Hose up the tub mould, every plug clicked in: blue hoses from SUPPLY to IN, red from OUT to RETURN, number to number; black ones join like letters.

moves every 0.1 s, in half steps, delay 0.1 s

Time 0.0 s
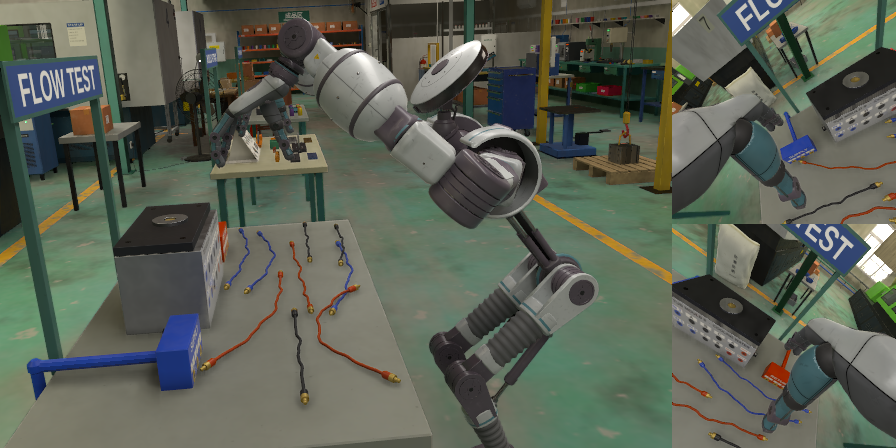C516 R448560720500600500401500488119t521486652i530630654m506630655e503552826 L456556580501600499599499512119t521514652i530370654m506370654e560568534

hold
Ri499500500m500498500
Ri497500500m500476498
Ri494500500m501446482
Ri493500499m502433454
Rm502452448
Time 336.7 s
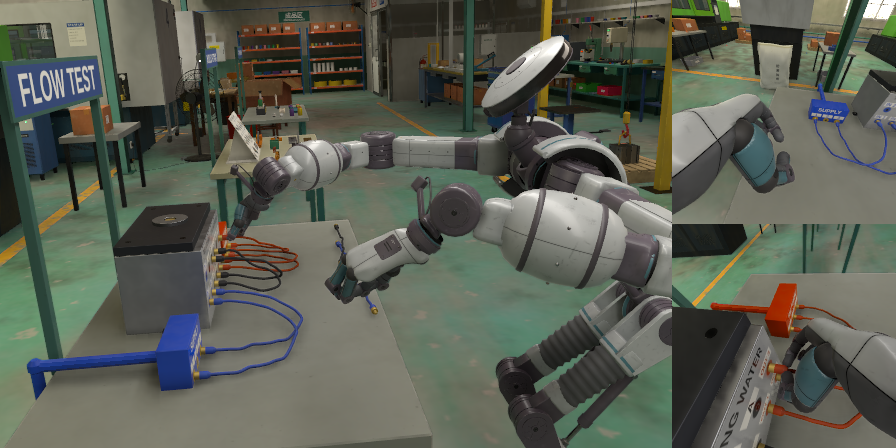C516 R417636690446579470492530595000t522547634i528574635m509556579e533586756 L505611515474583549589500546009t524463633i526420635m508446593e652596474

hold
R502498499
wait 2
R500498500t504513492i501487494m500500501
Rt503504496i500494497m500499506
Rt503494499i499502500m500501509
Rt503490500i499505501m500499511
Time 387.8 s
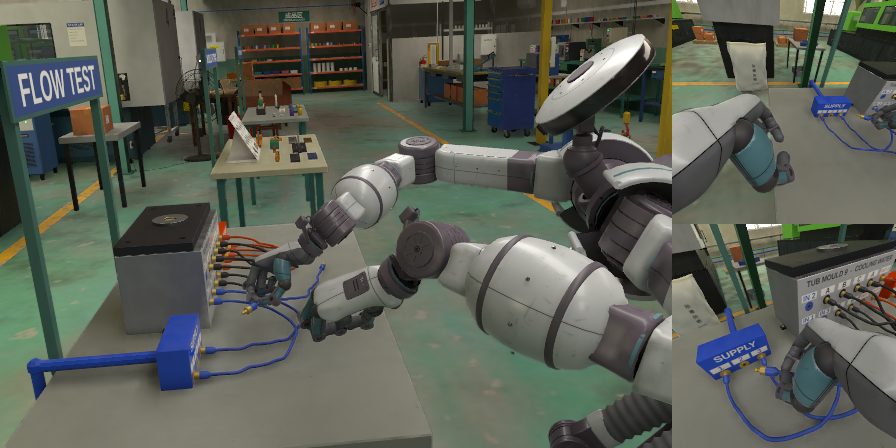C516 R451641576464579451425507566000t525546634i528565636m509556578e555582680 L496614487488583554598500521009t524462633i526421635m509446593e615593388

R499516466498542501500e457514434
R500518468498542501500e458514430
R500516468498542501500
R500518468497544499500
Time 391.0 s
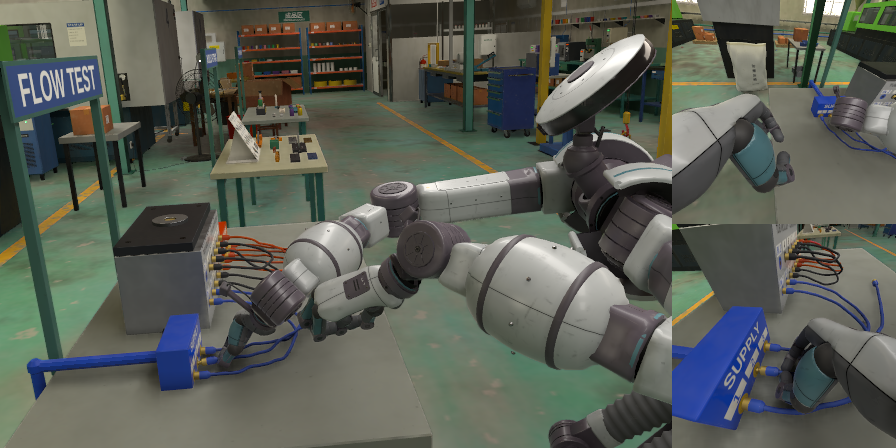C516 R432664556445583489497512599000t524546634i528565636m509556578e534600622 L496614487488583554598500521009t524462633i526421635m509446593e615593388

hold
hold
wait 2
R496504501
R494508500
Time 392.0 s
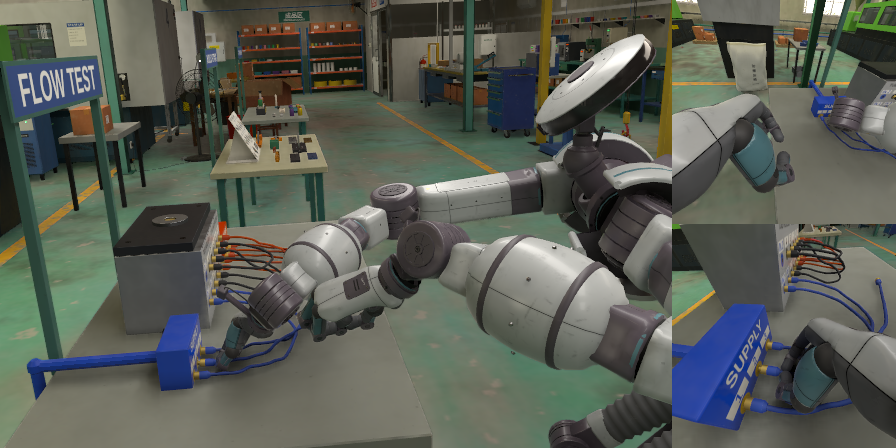C516 R431666556445583489497512599000t524546634i528565636m509556578e534601620 L496614487488583554598500521009t524462633i526421635m509446593e615593388

R475500500
R478502499
hold
R479504501
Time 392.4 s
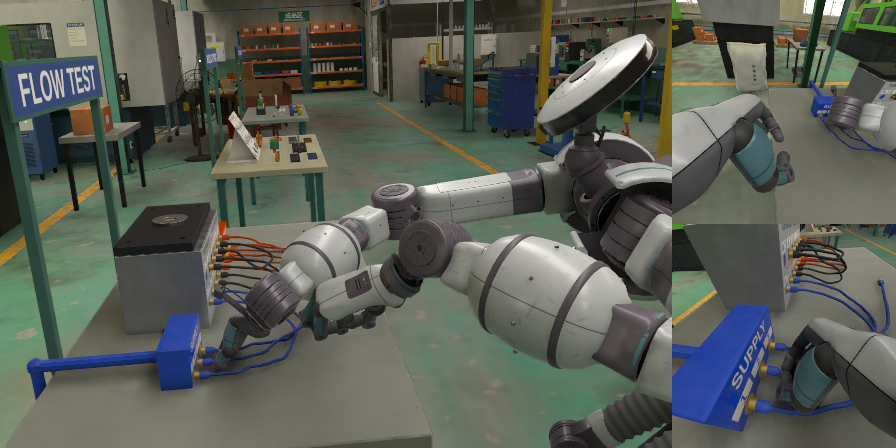C516 R429665556444582489497512599000t524546633i528566635m509556578e534601619 L496614487488583554598500521009t524462633i526421635m509446593e615593388

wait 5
R485502501
R492502501
R499504503
R503504503
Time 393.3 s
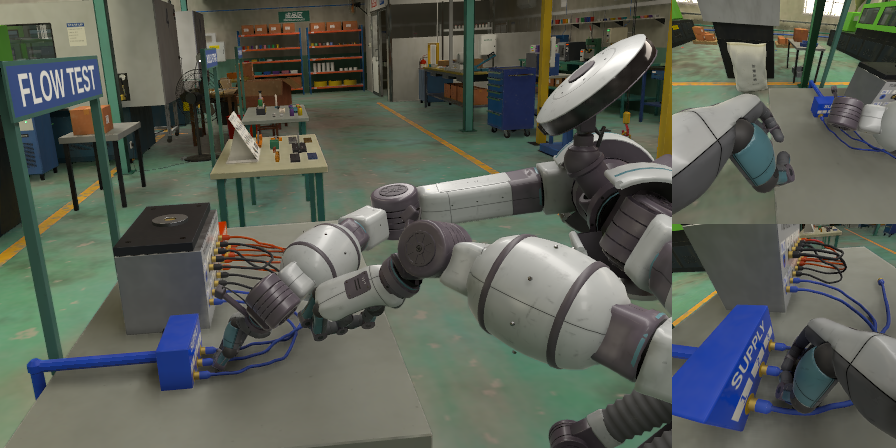C516 R430665556444582489497512599000t524546633i528566635m509556578e534601620 L496614487488583555598500521009t524462633i526421635m509446593e615593388

R503502501
hold
hold
hold
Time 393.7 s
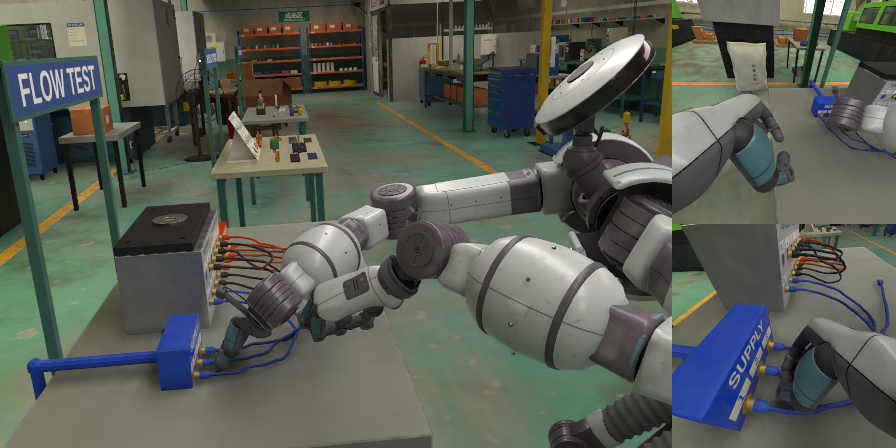C516 R430665556444582489497512599000t524546634i528566636m509556578e534601620 L496614487488583555598500521009t524462633i526421635m509446593e615593388

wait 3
R498502501t502514492i503487491m500499501
Rt501505496i501497496m500499506
Rt500495499i499509499m500498512
Rt499491500i498514500m499500510
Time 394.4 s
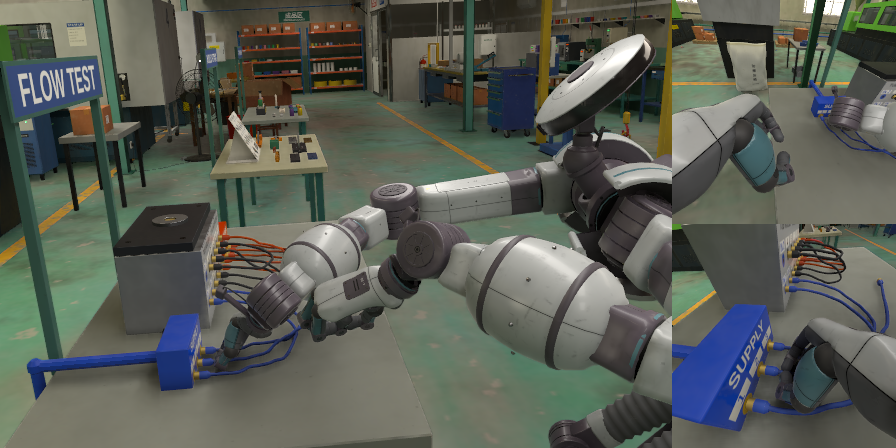C516 R430666556445582489497512599000t524546633i528567635m509555582e534601620 L496614487488583555598500521009t524462633i526421635m509446593e615593388

R504494501t500490501i498514501m499501508
R511484503500498500500i499508501m500500503 L501500502
R520468510t500498500i499504500m500500503 L500502513
R532454519500496500500i500501500 L501506529500502500500
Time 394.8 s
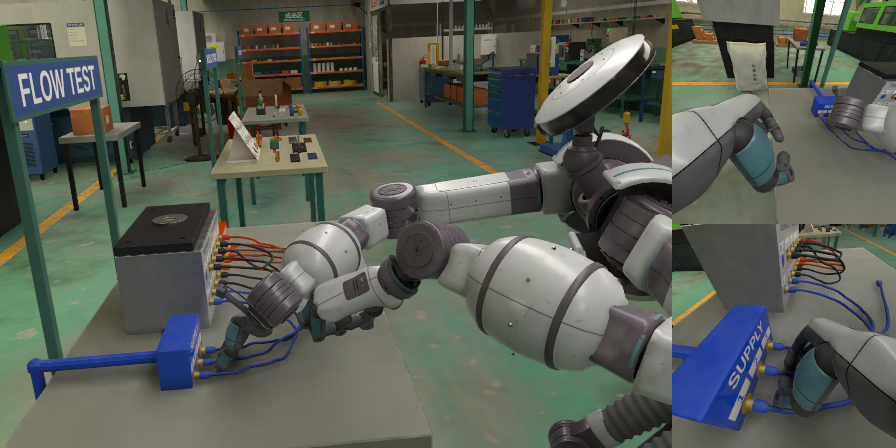C516 R431664556445582489497511599012t524536633i526581635m508555592e534599623 L496615487488583555598500521009t524462633i526421635m509446593e614593388

R543438528500492500500t500501500i500499500m500500501 L501510554500504500500
R552430537502486499500 L500514576500504500500
R558422546502484499500 L499518597500504500500
R562424553501482497500i500499500 L499522612500506500500
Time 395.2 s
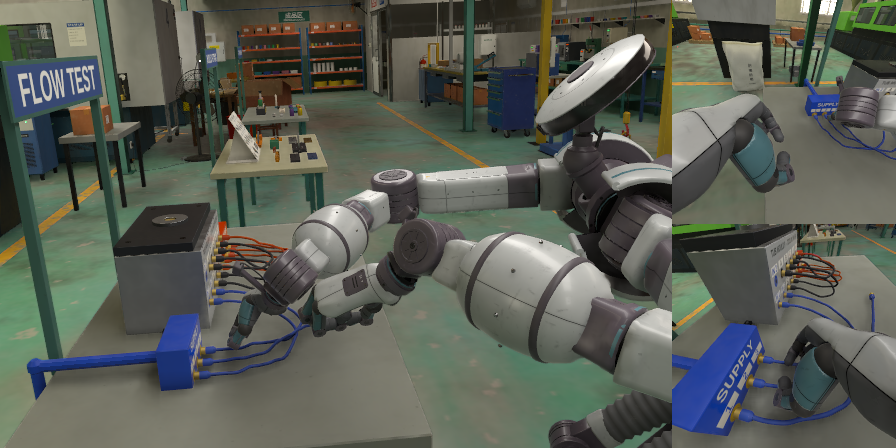C516 R440651562445582486490510599011t524537633i526580635m509554593e536590639 L496617499490583555598500519009t524462633i526421635m509446593e604588390

R563432561501480497500 L499524618498506501500
R565442569502480499500 L501524618498506501500
R568456577502480499500e525478570 L501524618500506500500e388458544
R570468582503480497500e559474620 L501524618500506500500
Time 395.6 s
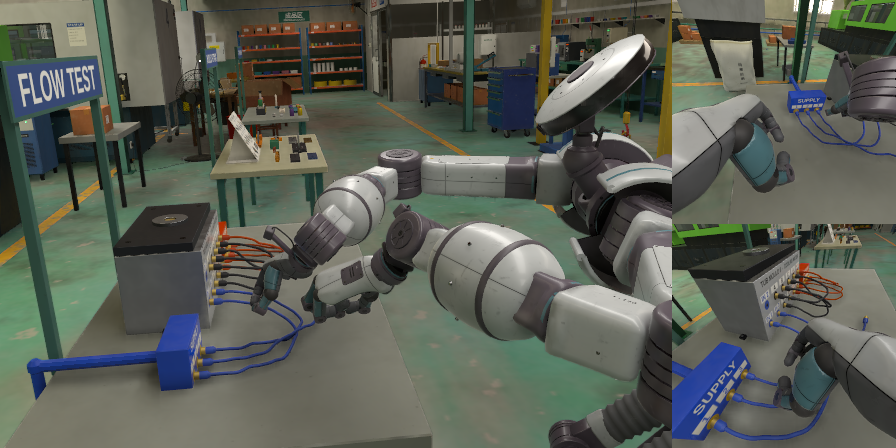C516 R453638575447582480477509597010t524537633i526580635m509554593e544583661 L496622522492583555599500514009t524462633i526421635m509446593e583581397

R571478588501478497500e568480621 L499522616500506500500e386460563
R571478594500478500500 L499524618500506500500e384470570
R575486591502480499500 L501526618500506500500e385480580
R572480590502480499500 L499520618500506500500
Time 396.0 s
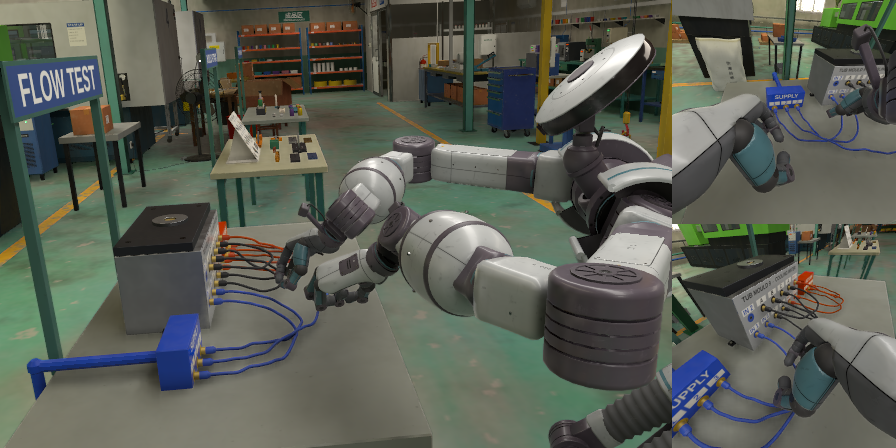C516 R468633592450583474464507593010t524537633i526580635m509554593e558579684 L496627546495583555599500510009t524462633i526421635m509446593e560574411

R572480590502480499500 L499522616500506500500
R572482590502480499500e606488604 L499524616500506500500e396488600
R572482590502480499500e614490597 L499524618500506500500e406492605
R570480590502480499500e621492591 L499522618501506502500e409494606
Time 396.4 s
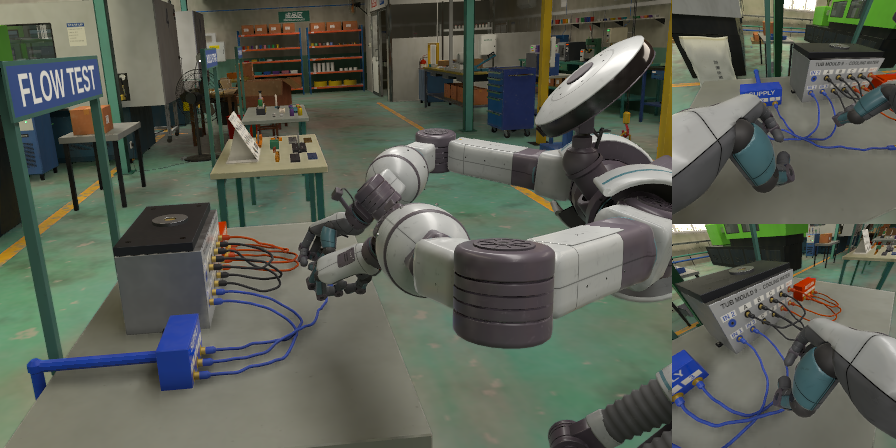C516 R480630607453583470453505588010t524537633i526580635m509554593e573578700 L496631567497583555600499506009t524462633i526421635m509446593e544572425

R572484590500480500500e632500587 L501526618500506500500e416504610
R570482590500480500500 L499522618e424506614
R572482590500480500500 L499524618500504500500e432508613
R570480590500480500500 L499522618501506502500e441510614
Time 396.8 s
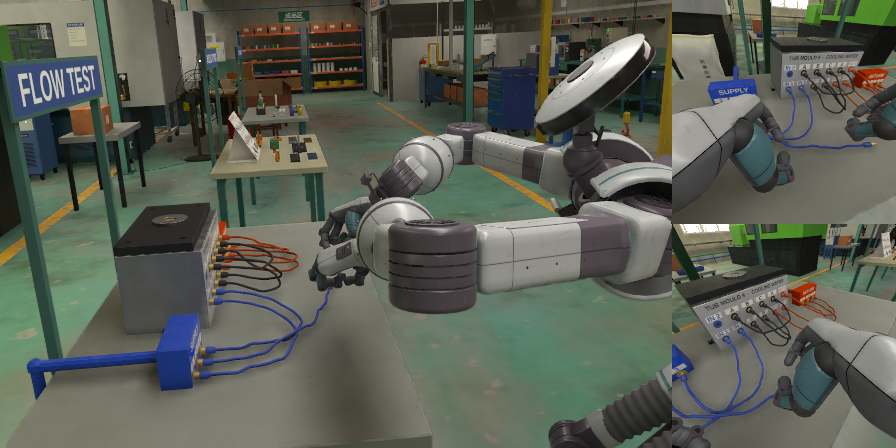C516 R496626627457583464440504580010t524537633i526580635m509554593e606578721 L497636594500583555600499502009t524462633i526421635m509446593e524572453

R570478589501480502500 L499520618501506502500e449508612
R572484590500480500500 L501526616500506500500e455518618
R571482588501480502500 L499524618501506502500e462514614
R570482590501480502500 L499524618501506502500e468516614
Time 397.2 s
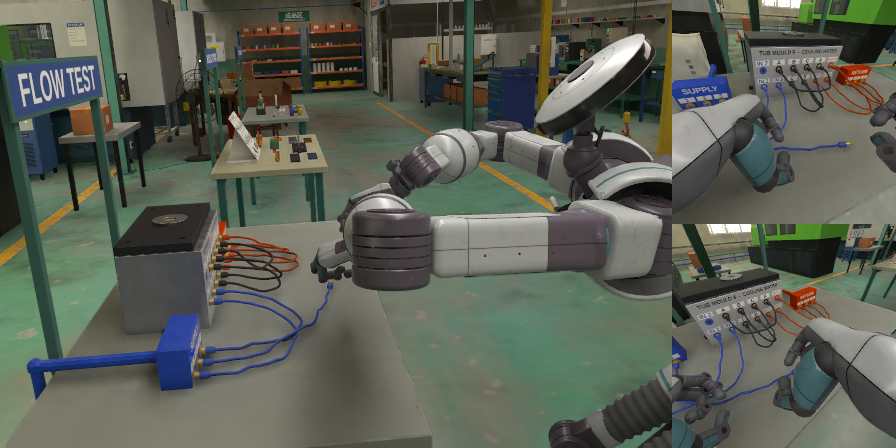C516 R511622645462583459430502571010t524537633i526580635m509554593e638580729 L497641618502583555600499497009t524462633i526421635m509446593e515574476

R571480588501480502500 L499524616501506502500e475518614
R571482588500482500500 L497528613500506500500e480526612
R563482580501484502500 L491530600e487522595
R552486569501484502500 L488536584501504502500
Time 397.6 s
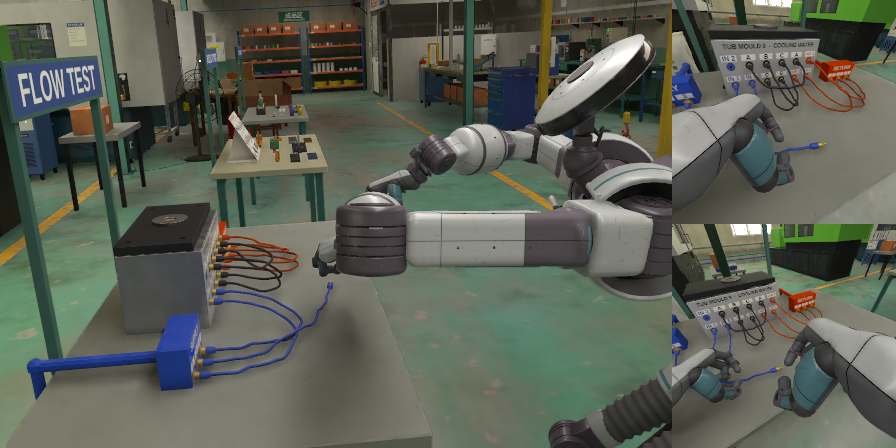C516 R525618662466583456421501561010t524537633i526580635m509554593e667585729 L497646641505583555600499493009t524462633i526421635m509446593e511578499

R537490549500488500500 L481538557
R525496532500492500500 L480538534
R511496515 L482528515502500499500
L489518506
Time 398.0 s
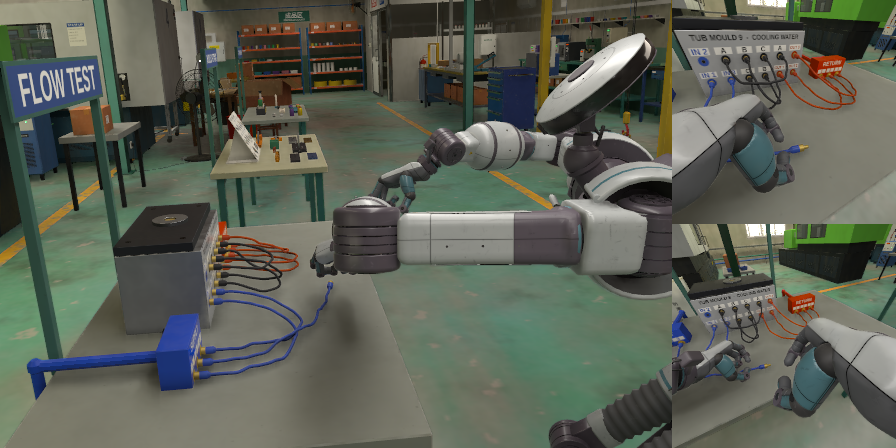C516 R533616672469583454417499555010t524537633i526580635m509554593e679587727 L494653652505584555600500491009t524462633i526421635m509446593e510583508

L494506500
hold
hold
hold
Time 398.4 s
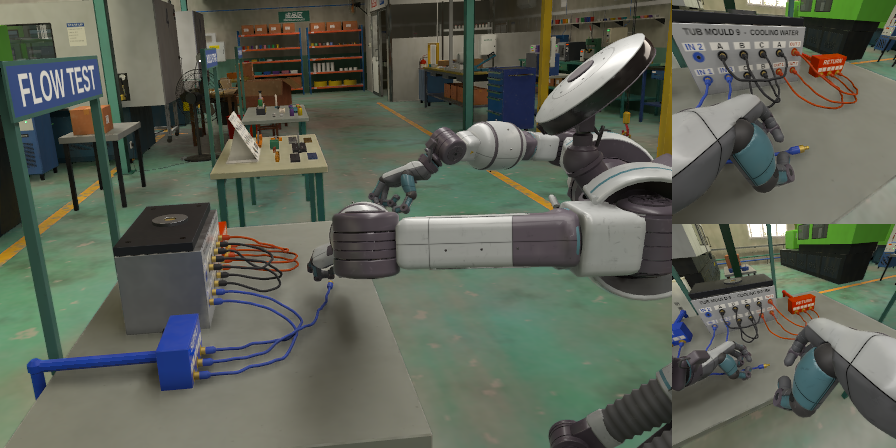C516 R533616672469583454417499555010t524537633i526580635m509554593e679587727 L493655653505583555600500491009t524462633i526421635m509446593e510584508

hold
L498510501
L499520504500498500500
L496534508
L492540509
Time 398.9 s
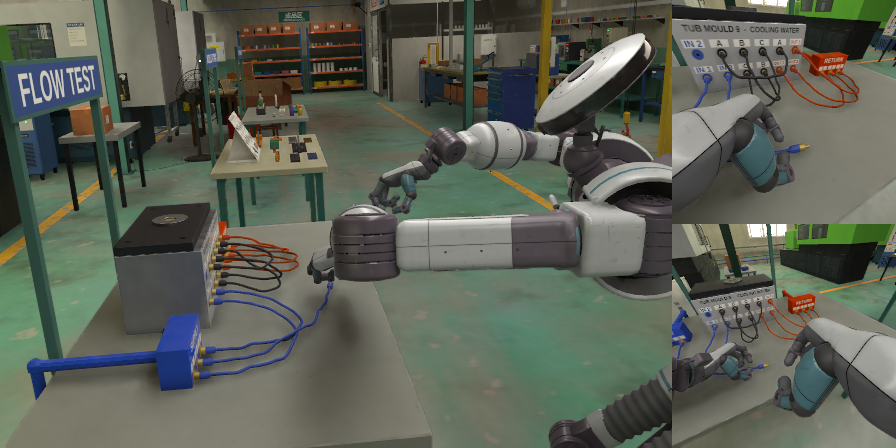C516 R533616672469583454417499555010t524537633i526580635m509554593e679587727 L493658653505583555600499492009t524462633i526421635m509446593e510586509

L488538508
L487530506
L491520505
L492512503
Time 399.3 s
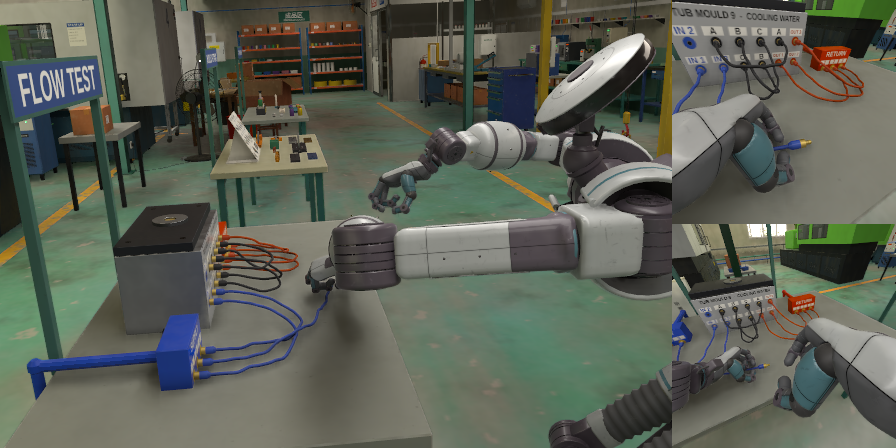C516 R533616672469583454417500555010t524537633i526580635m509554593e679587727 L491665655505583555600499492009t524462633i526421635m509446593e511591510

hold
hold
hold
L500504500t500499500i500503500e499496504
L500506500t500497500i501505500
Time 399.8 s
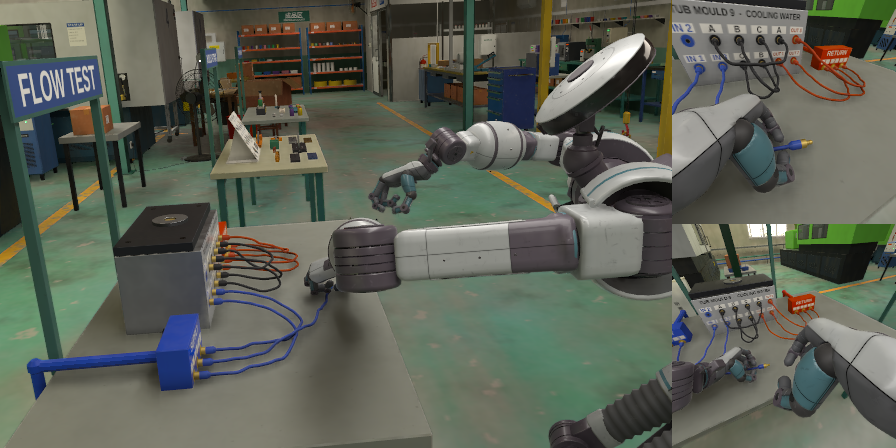C516 R533616672469583454417500555010t524537633i526580635m509554593e679587727 L490665655505583555600500492009t524462633i526421635m509446593e511591511

hold
Lt500497500i501505500
Lt500497500i500504500
Lt500497500i500504500
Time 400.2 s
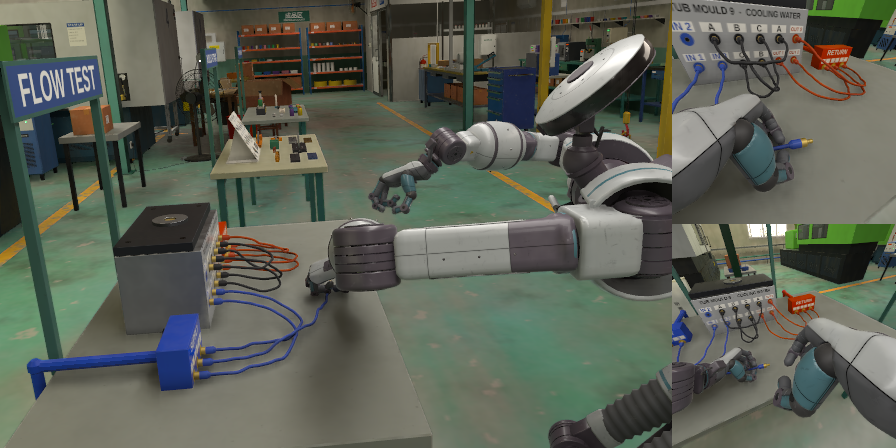C516 R533616672469583454417500555010t524537633i526580635m509554593e679587727 L490666655505583555600500492004t524460633i527426635m509446593e510591511

Lt500497500i500505500
Lt500496500
Lt500496500i501505500
Lt500496500i501505500
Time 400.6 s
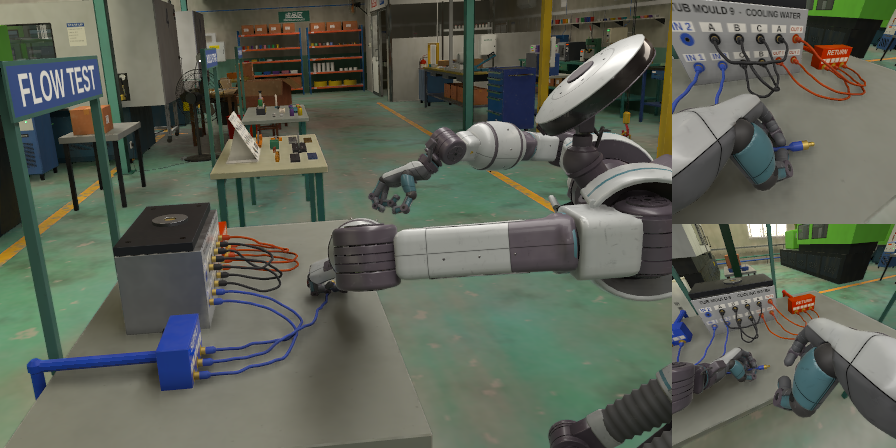C516 R533616672469583454417500555010t524537633i526580635m509554593e679587727 L490666655505583555600500492000t524456633i527431635m509446593e510591511

Lt500495500
Lt500497498i500503498
Lt501490495i502509495m500500497
Lt502484491i503515491m500501496
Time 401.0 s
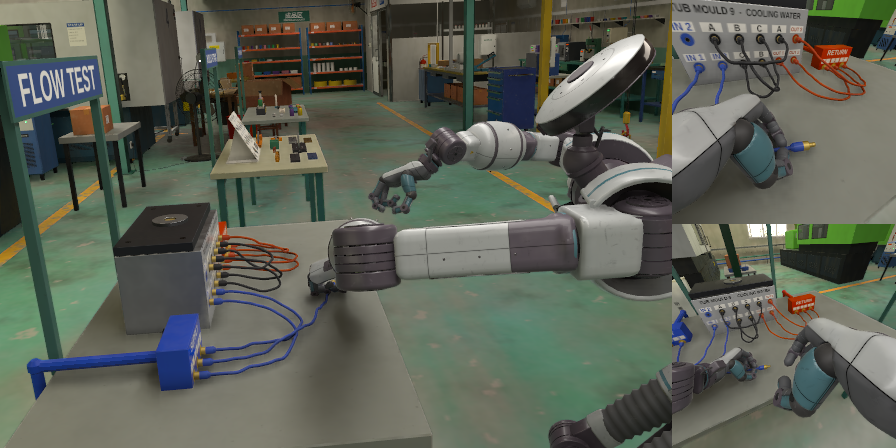C516 R533616672469583454417500555010t524537633i526580635m509554593e679587727 L490666655505583555600500492000t525455634i527433636m509446593e510591511

Lt502482490i503516490
L501498502m500500496
L500490500m500500496
L500480500m500500496
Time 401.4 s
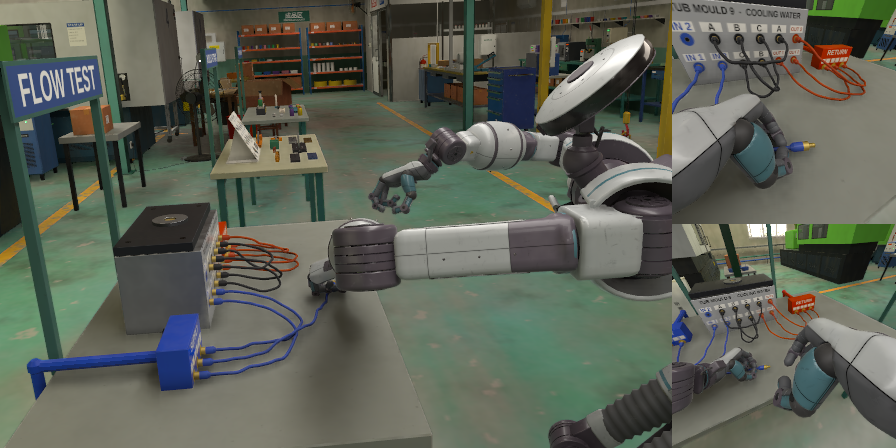C516 R533616672469583454417500555010t524537633i526580635m509554593e679587727 L490666655505583555600500492000t525453634i528434635m509446587e510591511

L500464500m500500496
L500454500m500500496
L500448500m500500496
L500452500
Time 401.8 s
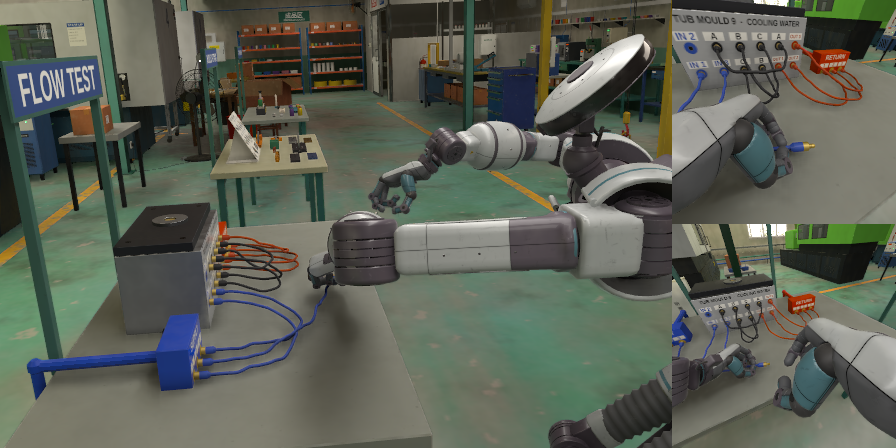C516 R533616672469583454417500555010t524537633i526580635m509554593e679587727 L490659655505583555600500492000t525453634i528434635m509446582e510586510

L500462500m500499498
L500476500500500500500m500499498
Lm500498498
L500496500
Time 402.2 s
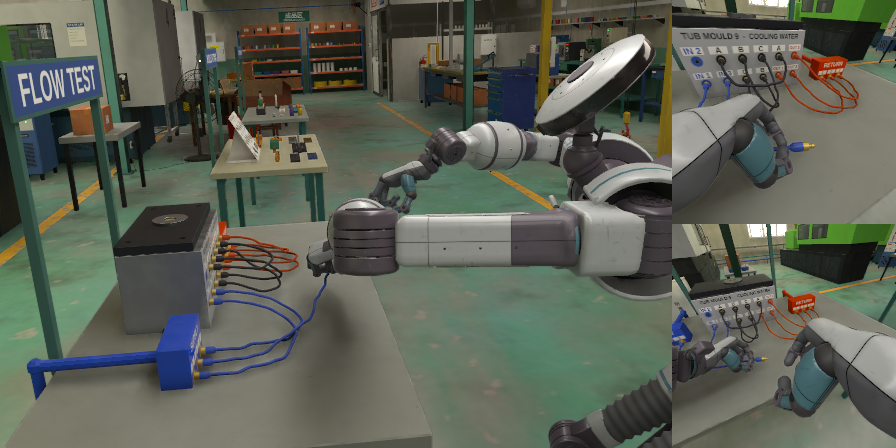C516 R533616672469583454417500555010t524537633i526580635m509554593e679587727 L490652655504583555600500492000t525453634i528434635m509445579e510583509

hold
hold
L500498500
L497494499500496500500
